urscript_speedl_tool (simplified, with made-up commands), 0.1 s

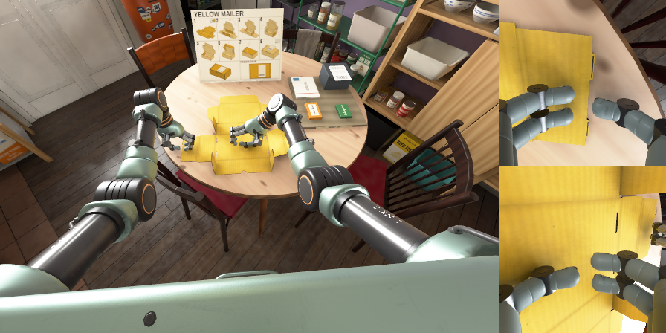R -51 614 505, -67 75 -4, -74 -67 -6, 10, tips 0 -12 125, 12 15 130, -12 15 130. L -265 629 494, 13 99 1, -99 13 -6, 16, tips 0 17 130, 12 -15 131, -12 -16 130. Base. Camera 1396, 0 84 55, 100 0 0

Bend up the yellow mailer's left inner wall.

right: speedl(in_tool([-0.002, -0.004, 0.006, 0.00, 0.00, 0.00]), a=5)
right: rq_move(224)
right: set_thumb([0.000, -0.010, 0.015])
right: set_index([0.000, 0.000, 0.000])
right: set_middle([0.000, 0.000, 0.000])
left: speedl(in_tool([0.001, -0.023, 0.019, 0.00, 0.00, 0.00]), a=5)
left: rq_move(223)
left: set_thumb([0.000, 0.000, 0.000])
left: set_index([0.000, 0.000, 0.000])
left: set_middle([0.000, 0.000, 0.000])
set_base([0.000, 0.000, 0.00])
